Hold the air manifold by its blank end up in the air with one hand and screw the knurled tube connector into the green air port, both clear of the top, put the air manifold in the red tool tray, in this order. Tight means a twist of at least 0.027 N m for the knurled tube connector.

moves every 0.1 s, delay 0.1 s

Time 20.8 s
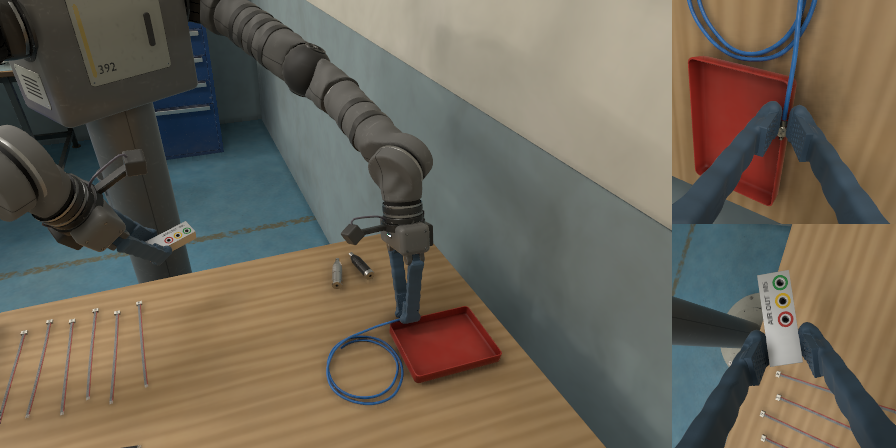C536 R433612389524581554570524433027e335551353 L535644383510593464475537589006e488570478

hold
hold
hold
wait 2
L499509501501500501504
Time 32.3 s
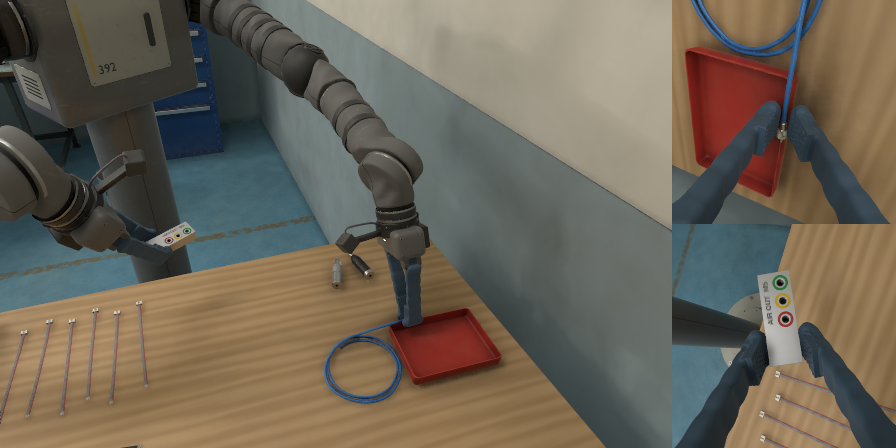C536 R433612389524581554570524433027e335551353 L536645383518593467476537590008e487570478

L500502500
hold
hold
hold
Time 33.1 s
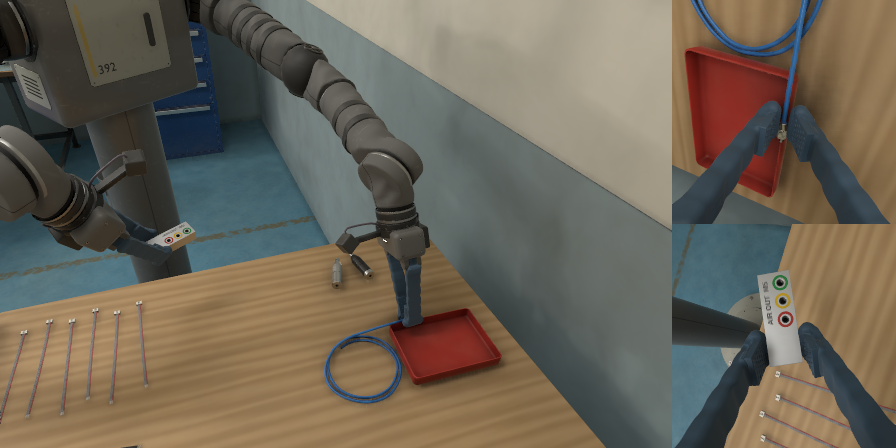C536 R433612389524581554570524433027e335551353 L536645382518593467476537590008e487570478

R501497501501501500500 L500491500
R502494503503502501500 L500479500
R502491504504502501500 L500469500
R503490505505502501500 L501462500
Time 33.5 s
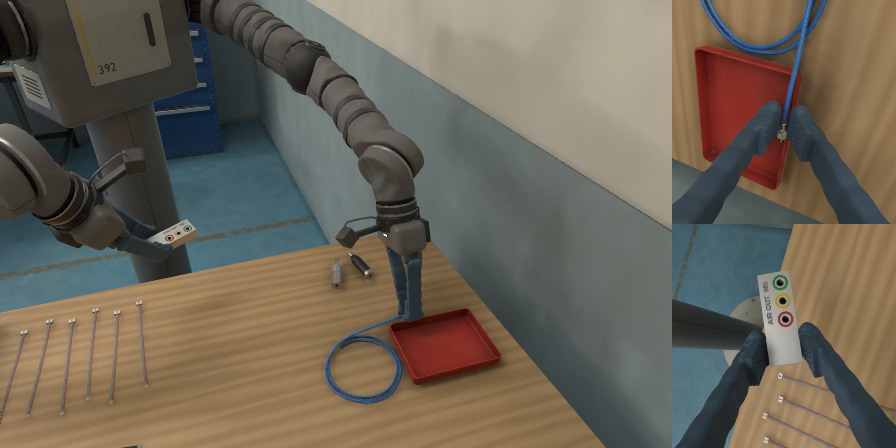C536 R434610390524580556569526432027e335551353 L536639382518593467476537590008e490567480

R503488505505502501500 L500457500
R504487506506503501500 L500450500
R504485507506504501500 L500443500
R504483509508504501500 L500436500
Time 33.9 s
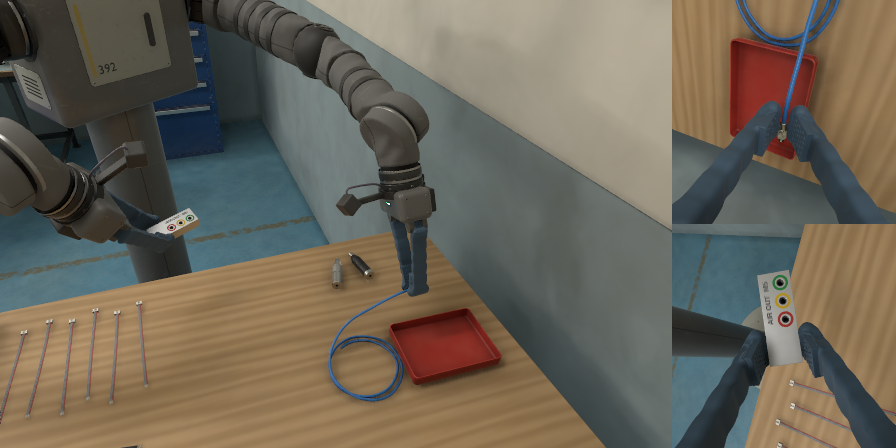C536 R435606392525576560566532432027e335550353 L536622382518592467476537590008e494559482

R504482509508504501500 L500431500
R505481509509504502500 L500429500
R505481509509504502500 L500428500
R505481509509504502500 L499428500
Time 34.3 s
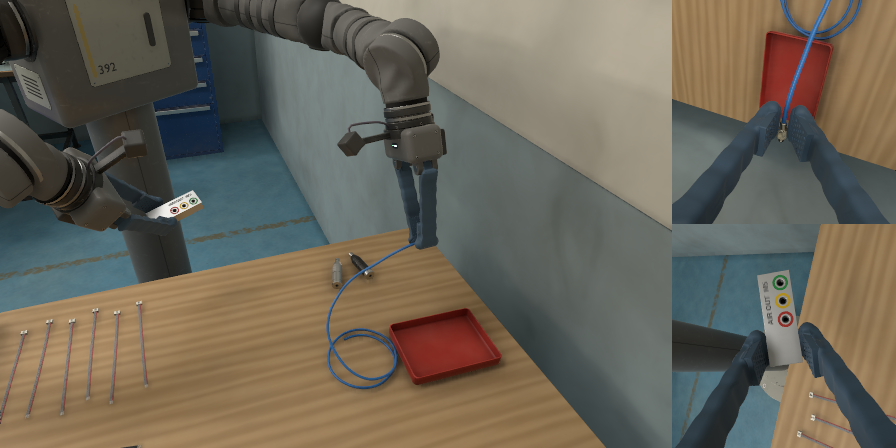C536 R437599395527570566562540432027e336550353 L536597382518593467476537590008e496545482

R505481510509504502500 L497430499500499500500
R505481510509504502500 L489437497501496498500
R506480510509504502500 L479447495502491496500
R506479510510504503500 L462461490503485493500
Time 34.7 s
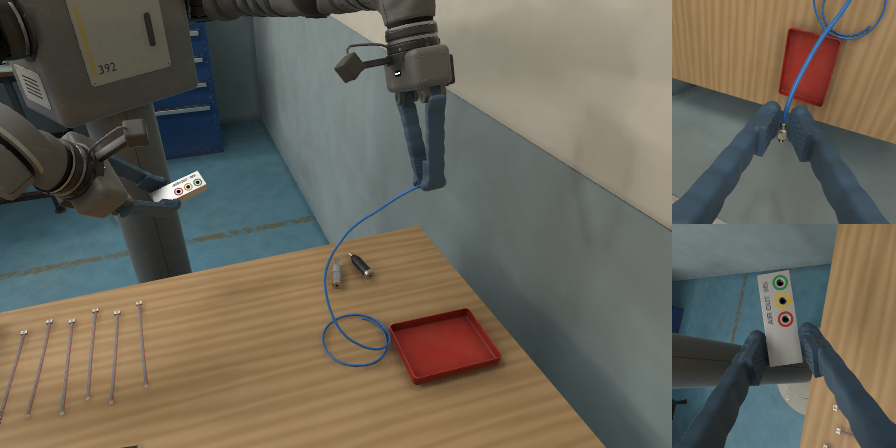C536 R439593399528564572557549434027e337550353 L533574381521592468472537589008e491531479

R506477511510504503500e503496499 L448471487503480492500e477479483
R506475512512505503500 L438479487502476494500
R507472513513505504500 L434481489500474497500
R508468515515505505500 L433480494497472503500
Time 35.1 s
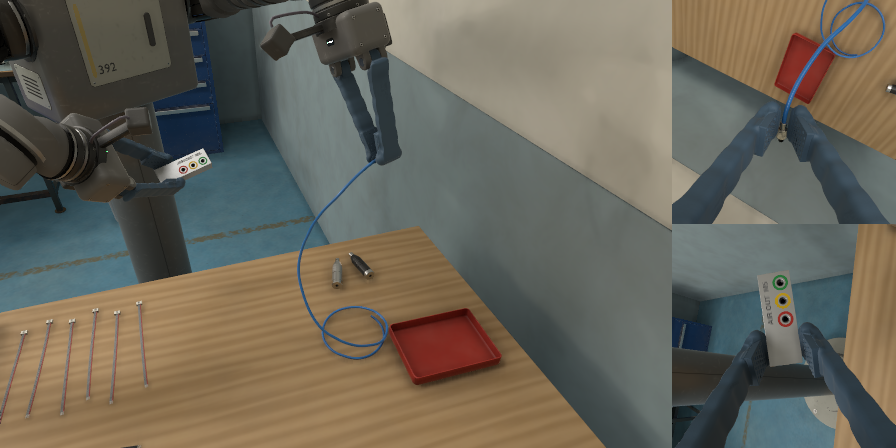C536 R441584403530555578551560439027e338550352 L513565377536591478452538579008e483523473

R509464517516505505500 L433479498495471510500
R510462519518505506500 L436478505493470519500
R510460519519505506500 L440478509491471526500
R511460519519504507500 L449480515491474533500
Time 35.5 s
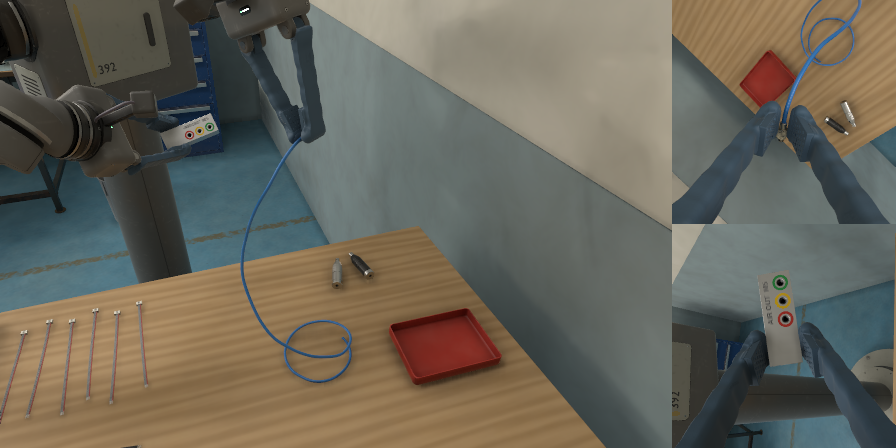C536 R444571409531540586542576450027e340550352 L489557377526595482421532553008e476518469

R510461518518504507500 L458480520491477539500
R510464517517503507500 L466481524493480543500
R509466516516502506500e508499499 L473481526496483545500
R508468515515502506500 L478482527498486547500
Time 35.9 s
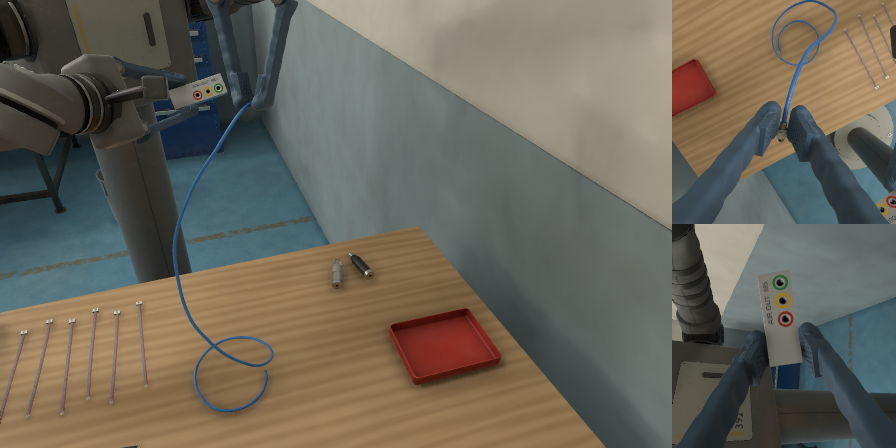C536 R447557416532524592533588465027e344550352 L475550385485595474404493528008e487523477

R508469514515501506500 L483482528500489548500e529546519
R507471513514501506500 L487482530503492548500
R506474512513501505500 L489482530505494548500
R505480509510501504500 L490483531507497546500
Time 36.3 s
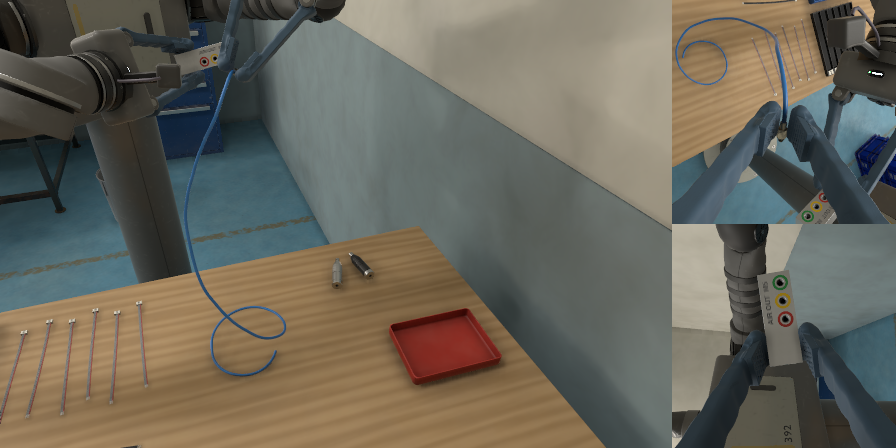C536 R450547420532511594525595480027e347550352 L469543395439574471421441516008e496539484

R503486507507500502500 L491485531507499543500
R502492503 L494490531506501534500
L495494531504501524500
L495499530502501513500
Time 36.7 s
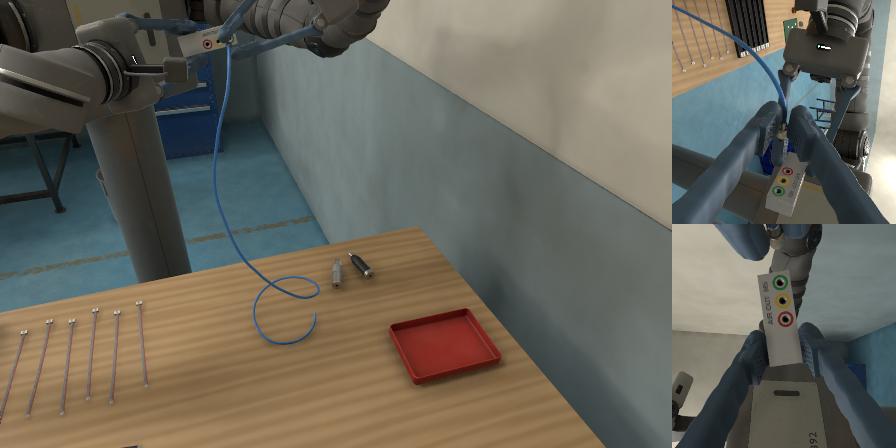C536 R451543422531506595523596486027e348551352 L466539406414543474453412510008e499556488

L495503527
L496504521
L497503515
hold
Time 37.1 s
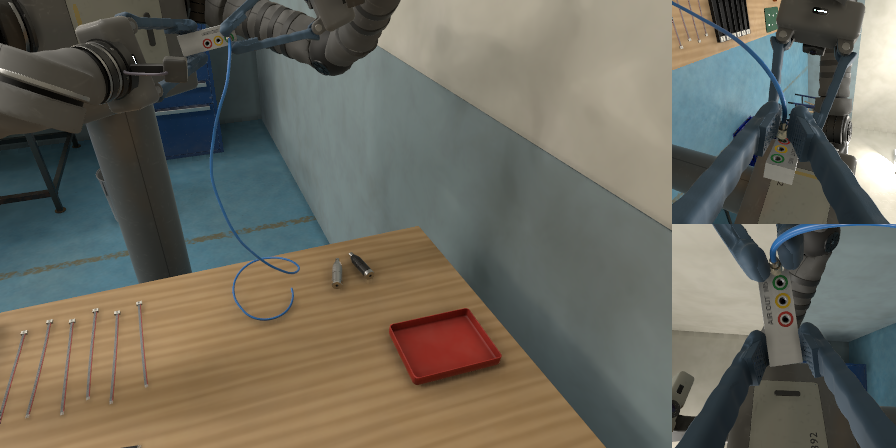C536 R451543422531506595523596486027e348551352 L465540414412539474457410509008e501565494

L499501504
hold
hold
hold
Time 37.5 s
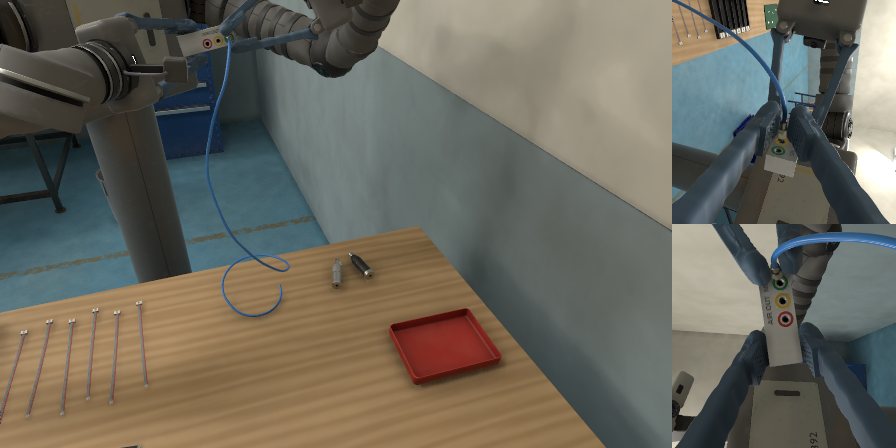C536 R451543422531506595523596486027e348551352 L464540415411539475458410509008e501565494

hold
hold
hold
hold
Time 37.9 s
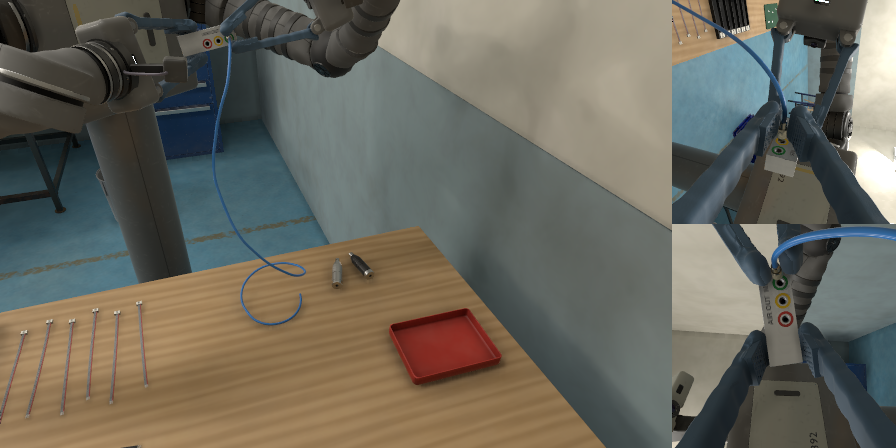C536 R451543422531506595523596486027e348551352 L464540415411539475458410509008e501565494

hold
hold
hold
hold
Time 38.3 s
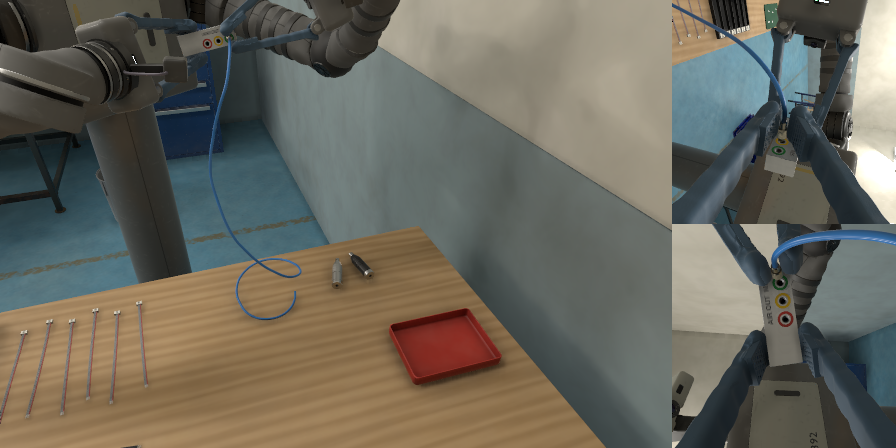C536 R451543422531506595523596486027e348551352 L464540415411539475458410509008e501565494

hold
hold
hold
hold
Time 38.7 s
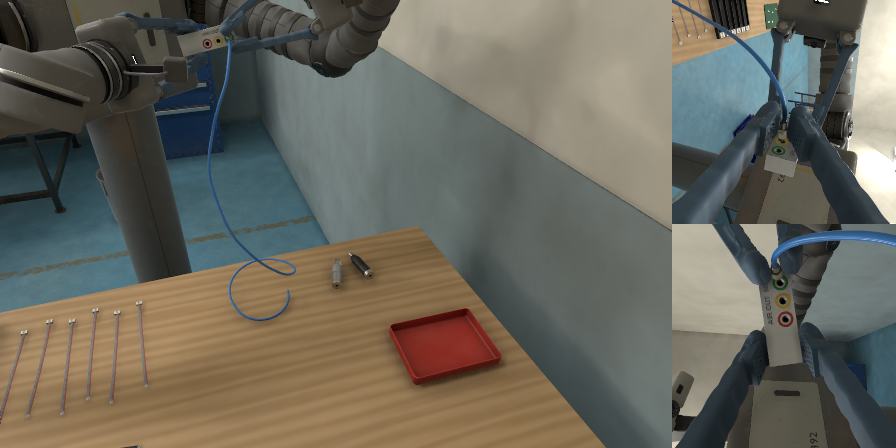C536 R451543422531506595523596486027e348551352 L464540415411539475458410509008e501565494

hold
hold
hold
hold
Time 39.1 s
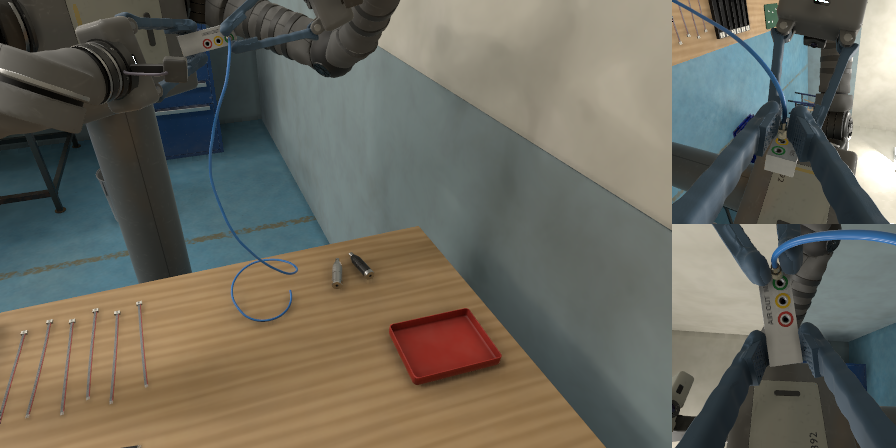C536 R451543422531506595523596486027e348551352 L464540415411539475458410509008e501565494

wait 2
R500500501 L500500502
L499501504e499506500
L499501507499500500500
L498501507
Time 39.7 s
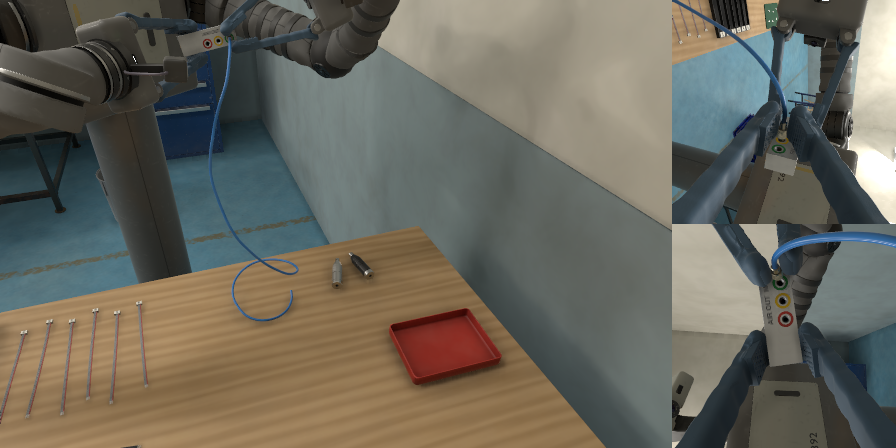C536 R451543422531506595523596486027e348551352 L464541416411539475458410510008e501567494

L499501506499500500500
L499501504
L499501503
hold
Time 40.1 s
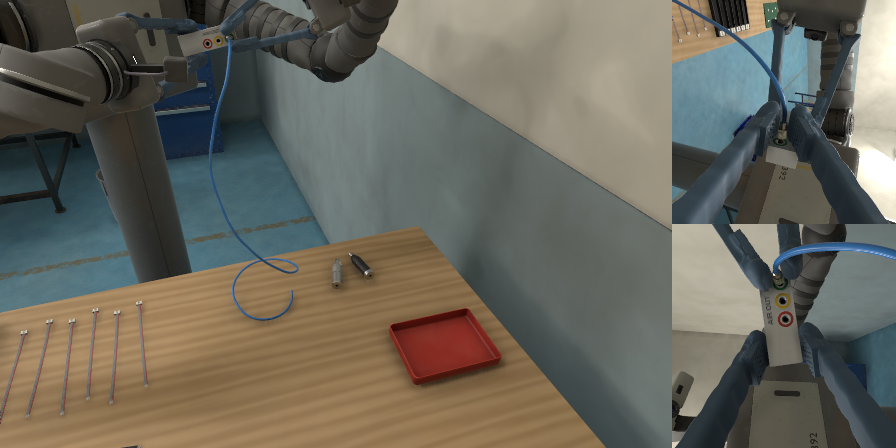C536 R451543422531506595523596486027e348551352 L464541418411539474458410510008e501568496

R500501500501499498500 L500500501499501503500
R501502500502499494500 L500500501498502507500
R501505499502498489500 L501500500498502513500
R502506499503497486500 L500500500497503516500
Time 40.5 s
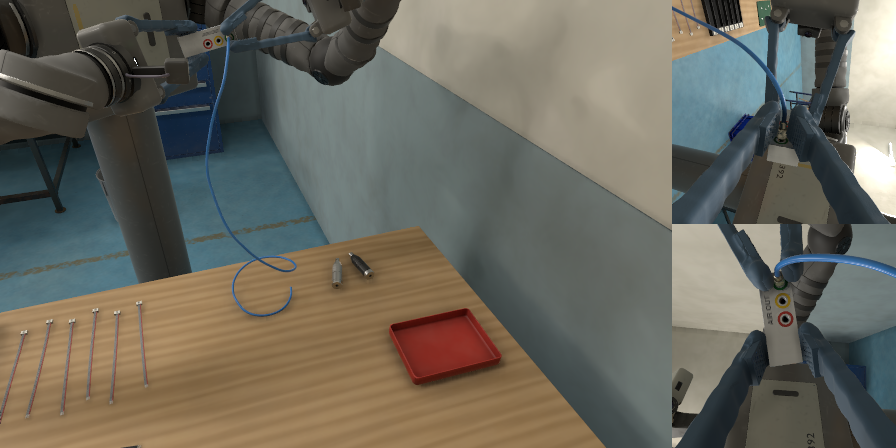C536 R451544422531503595529595488027e349553352 L464541418408532475464407513007e500572495

R502506499503497486500 L500499500497503516500
R501504499503498489500 L500499500498503512500
L500500500499501507500
R500501500 L500500500
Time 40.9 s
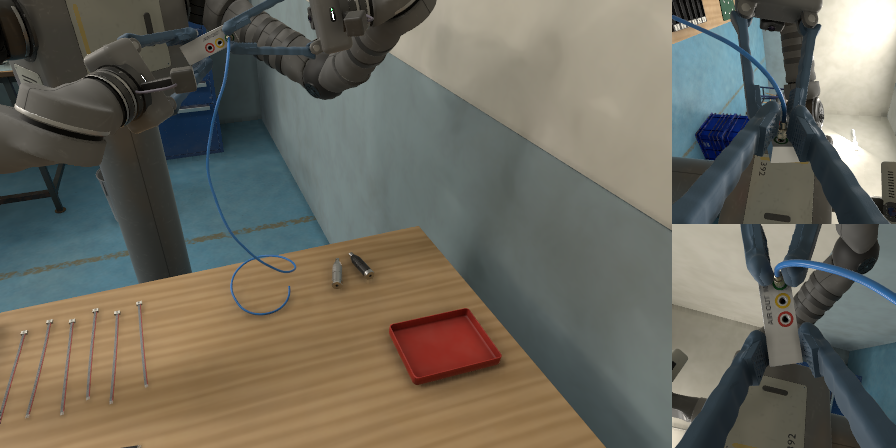C536 R452546422528496596543590492027e351558352 L464541418404516478480403516007e497578494

R500500500500500499500 L501500499
R500500500
hold
hold
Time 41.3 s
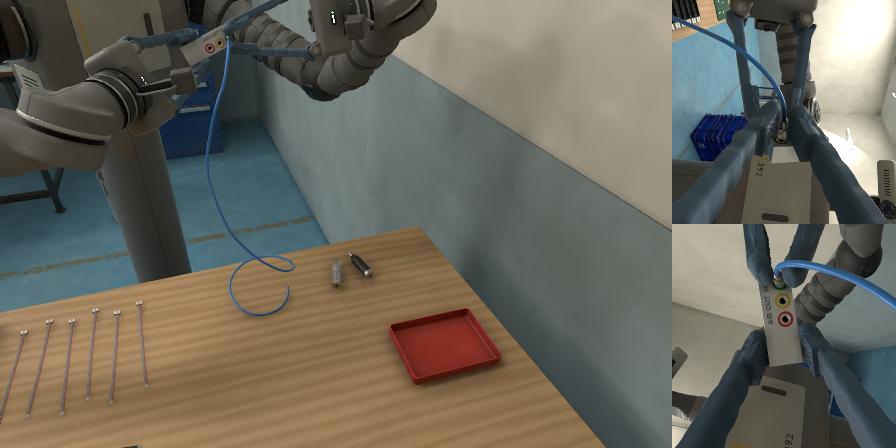C536 R452546422528495596543590492027e351558352 L464541418404516477480403516007e497578494

hold
R500502501501499495500 L500500500498501506500
R502504500502498490500 L500500500497502512500
R504508500503496481500 L500500500496504521500
R506510500504495474500 L500499500495506529500
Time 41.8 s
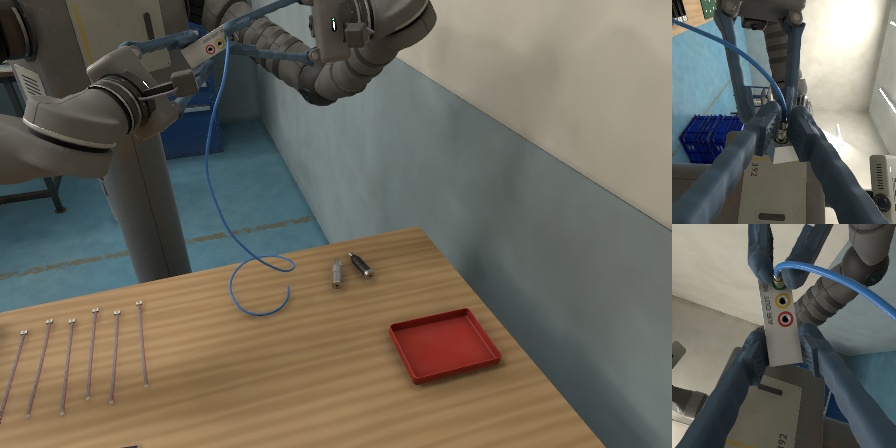C536 R452547422525491596553585494027e353562353 L464541418402503479493402519007e494583493

R508511500505494470500 L500499500494507534500
R509511500506494470500e533529510 L500499500494506535500e456543485
R509509501505495475500 L499500500494505529500e459535487
R508506501504497482500 L499500500496504521512e467525489
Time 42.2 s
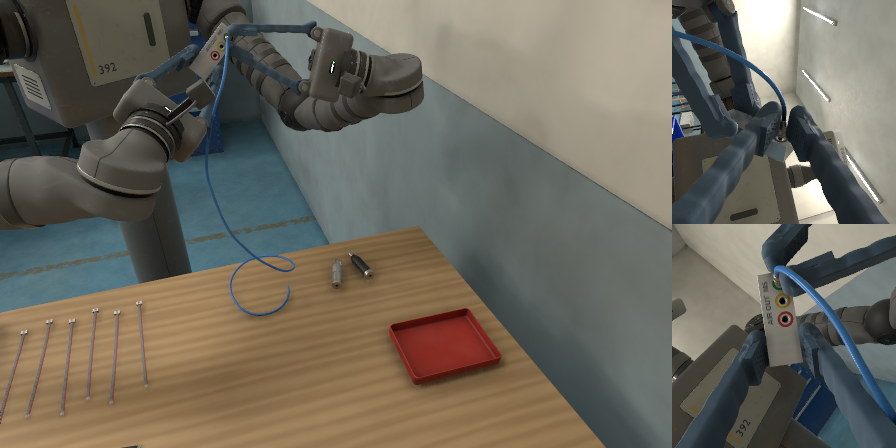C536 R455551422512477597579561505027e364572356 L464540418408463488533409526006e480597489

R505503501502499490500 L499499500498502512500e481513494
hold
hold
hold
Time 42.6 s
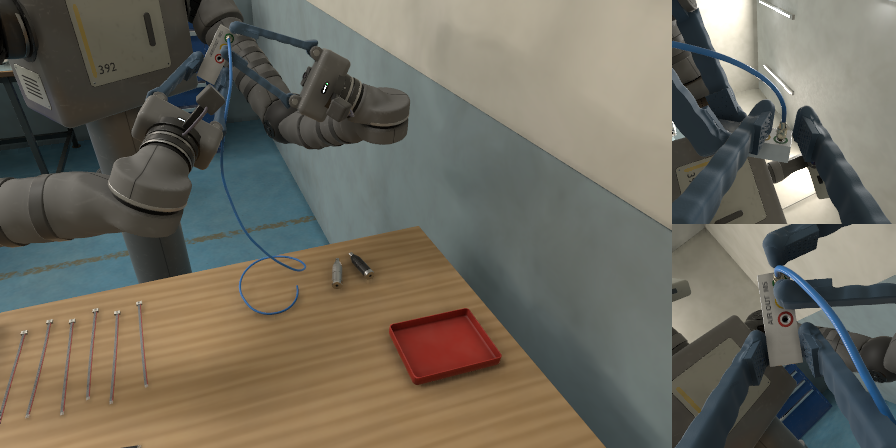C536 R456552422509474596584553506027e367574358 L464540418412454491543414526018e475601487

hold
hold
hold
hold
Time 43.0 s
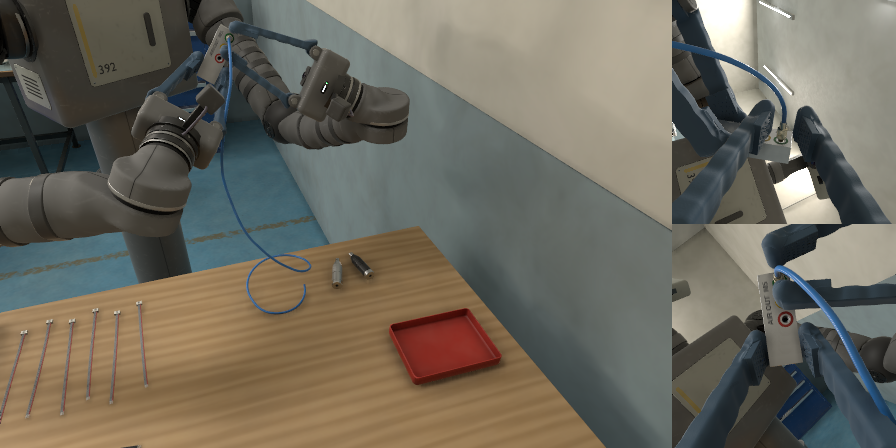C536 R456552422509474596584554506027e367574358 L464540418412454490543414527018e475601487

hold
hold
hold
hold
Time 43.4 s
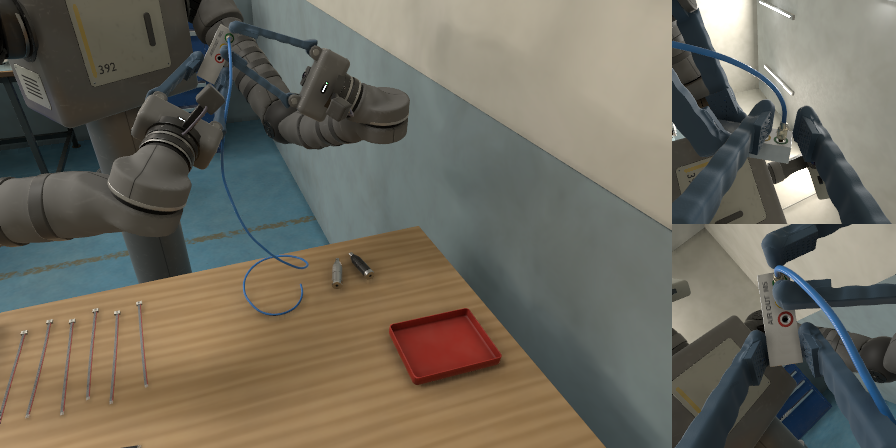C536 R456552422509474596584554506027e367574358 L464540418412454490543413527018e475600487

hold
hold
hold
R498498500499501505500 L499500500501499494500
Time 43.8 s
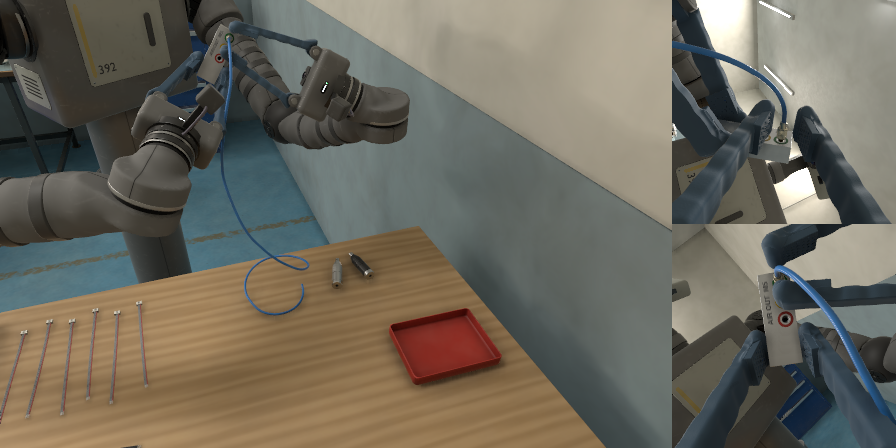C536 R456552422509474596584554506027e367574358 L464540418412454490543413527018e475600487

R496496500498502512500 L498501501503499486500
R493492500495504523500 L498501501506497474500
R491489501494506532500 L499501501508494464500
R490485501493507537500 L500501500508492457500
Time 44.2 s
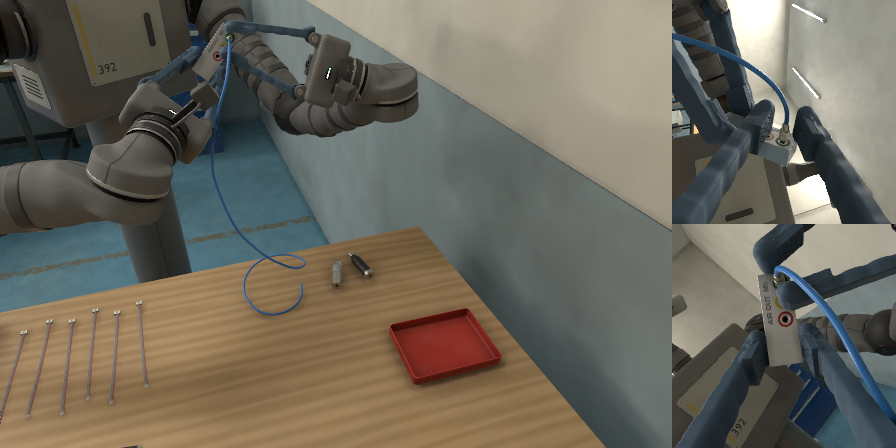C536 R454550422518482597569572500027e359568355 L463540418403479485518404522018e486592490

R490484501493508539500 L500502500508491455500
R493482501493508540500 L501503500508491454500e538437512
R495482502492508541500 L501502500509491454500
R498481503492508541500 L502501500509491454500
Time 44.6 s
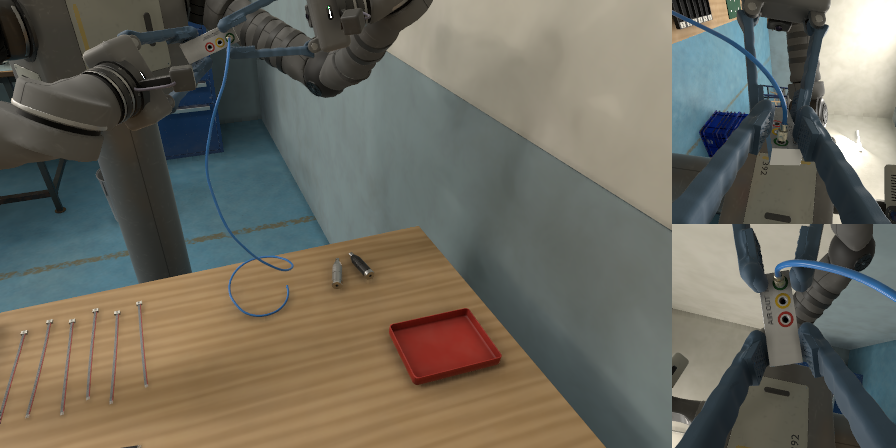C536 R451544422531504595526596488027e349552352 L463541418409535476462408510018e500570495

R500482503492508541500 L502501500508491454500
R502482504493508540500e507452502 L502502500508491454500
R504483504493508538500 L502501500508491456500
R504486503494506532500 L502500500506493464500
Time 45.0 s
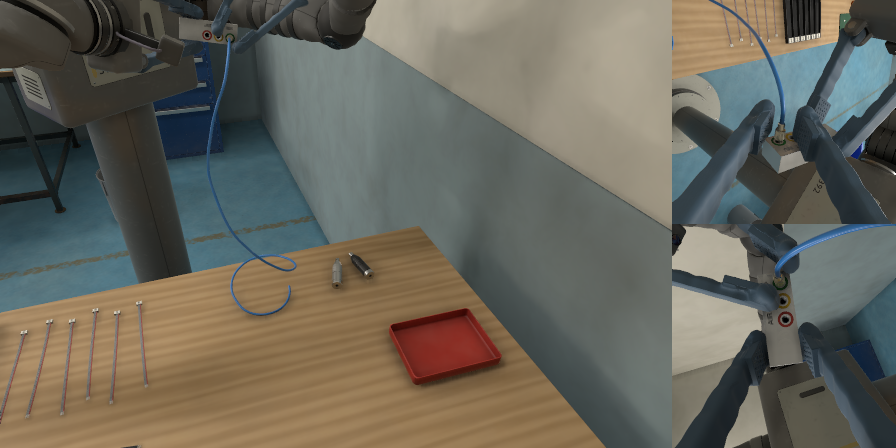C536 R452537424532529590477595478027e350536352 L463542418445580474418442495018e505545497

R504490502496505523500 L502500500504495474500
R503495501498503513500 L502500500502497485500
L501500500
R500499501
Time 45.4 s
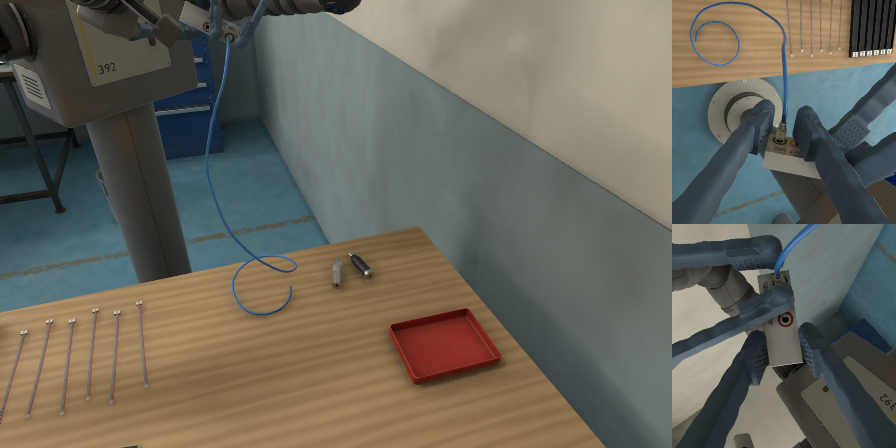C536 R453535424528539588456587476027e354529353 L464542418467591476407464489018e504533497

hold
hold
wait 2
L500500501500500500482
hold
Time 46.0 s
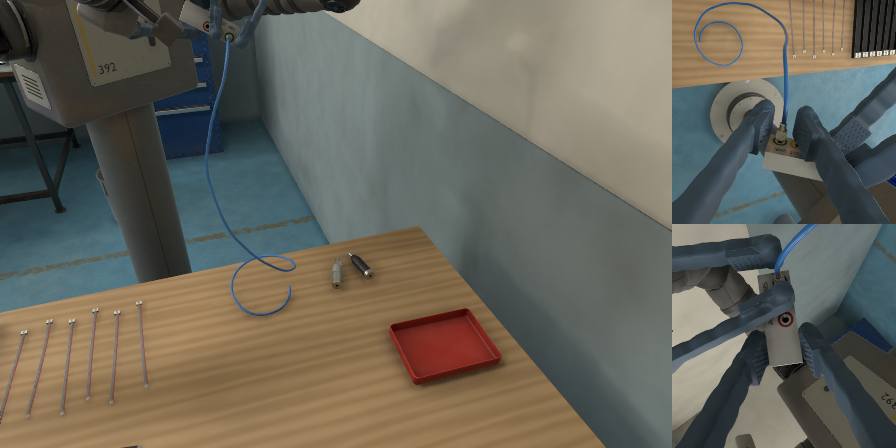C536 R453535425528539588456587476027e354529353 L464542418467591476407464489018e504533497

hold
hold
hold
hold
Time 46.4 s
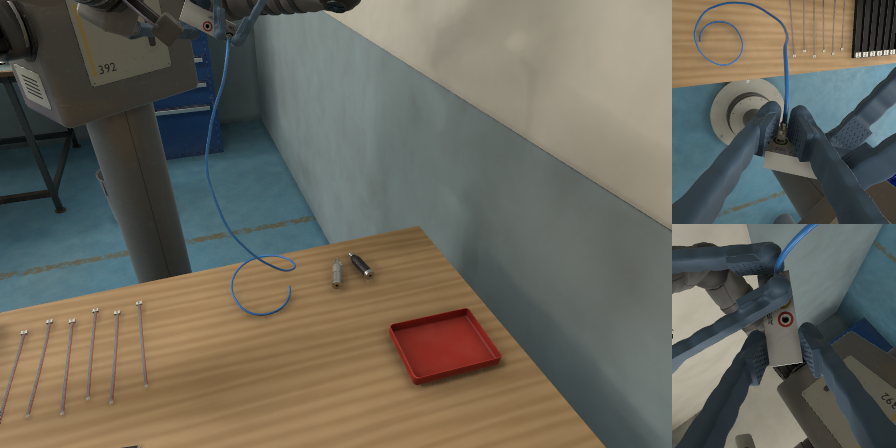C536 R453535425528539588456587476027e354529353 L464542418467591476407464489007e504534497

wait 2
R499502499500499496500 L500499500499501505500
R498504498501498491500 L500499500498502511500
R497508498503497483500 L499499500497504520500
R496511497505495477500 L499499500496505527500
R496513496505495473500 L499499500495506531500
